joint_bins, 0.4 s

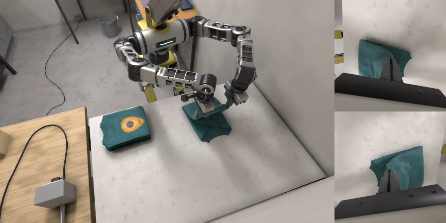R joints 107 5 -103 56 112 -92 -35, 531 -22 143, -4 0 -100, -99 10 4, 4. L joints 105 19 -98 60 106 -98 -55, 545 136 143, -8 1 -100, 99 -8 -8, 4. Torso joints 282. Base. Camera 899 -345 856, -52 22 -83, 43 90 -3

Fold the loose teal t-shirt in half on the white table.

114 118 126 100 122 130 109 0 115 110 127 91 123 128 108 0 128 128 128 128
